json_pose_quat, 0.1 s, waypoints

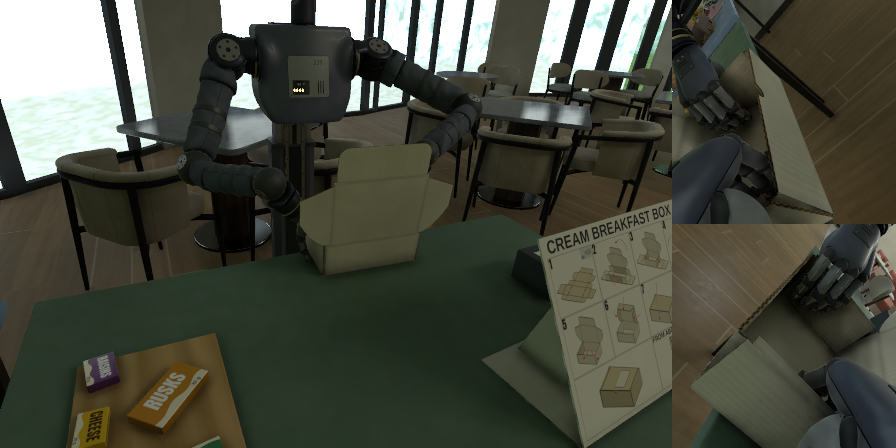R 509 -84 798, 15 4 -99, -6 100 3, 37, tips 15 21 124, 21 74 125, 4 72 125, -13 72 122, -28 75 109. L 446 133 812, 15 1 -99, -12 99 -1, 22, tips 15 -27 125, 21 -64 124, 4 -64 124, -13 -64 123, -28 -68 110. Base. Camera 1348 -348 1311, -84 31 -44, 33 94 3
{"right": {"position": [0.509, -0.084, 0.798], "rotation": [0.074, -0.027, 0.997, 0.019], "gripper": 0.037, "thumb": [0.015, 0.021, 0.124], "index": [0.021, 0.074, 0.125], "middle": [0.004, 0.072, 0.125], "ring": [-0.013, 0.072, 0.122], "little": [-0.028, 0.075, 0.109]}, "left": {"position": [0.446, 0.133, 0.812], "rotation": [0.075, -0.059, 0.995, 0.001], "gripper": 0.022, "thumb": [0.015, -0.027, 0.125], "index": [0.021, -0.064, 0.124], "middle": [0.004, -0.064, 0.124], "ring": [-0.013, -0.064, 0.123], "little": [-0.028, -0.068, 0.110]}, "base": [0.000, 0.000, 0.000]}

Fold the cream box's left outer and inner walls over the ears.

{"right": {"position": [0.507, -0.090, 0.784], "rotation": [0.071, -0.029, 0.997, 0.002], "gripper": 0.034, "index": [0.022, 0.066, 0.124], "little": [-0.027, 0.075, 0.109]}, "left": {"position": [0.447, 0.131, 0.812], "rotation": [0.073, -0.061, 0.996, -0.002], "gripper": 0.000, "thumb": [0.016, -0.043, 0.124], "index": [0.021, -0.053, 0.120], "middle": [0.004, -0.056, 0.119], "ring": [-0.013, -0.059, 0.122]}, "base": [0.000, 0.000, 0.001]}
